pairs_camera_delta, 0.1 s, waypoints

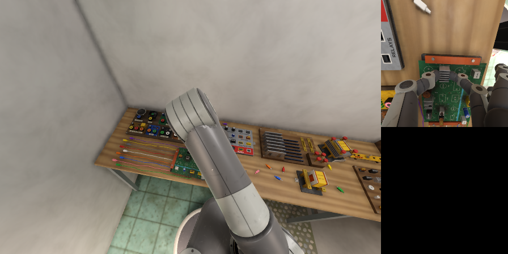R 129 219 928, -1 62 79, -24 76 -60, 17, tips 0 -22 175, 30 117 164, 0 18 177, -30 117 164. Base. Head 26 53. Camera 929, 0 -59 -80

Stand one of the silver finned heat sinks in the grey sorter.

position x=+0 y=-13 z=-18 rotation rx=+0.1 ry=+0.0 rz=+0.0 grip=-14 thumb thumb_x=+0 thumb_y=+26 thumb_z=-12 index index_x=+0 index_y=-8 index_z=+6 middle middle_x=+0 middle_y=-40 middle_z=-22 ring ring_x=+0 ring_y=-8 ring_z=+6 | base forward=+0 left=+0 turn_left=+0.0 | head pan=-0.1 tilt=+0.0
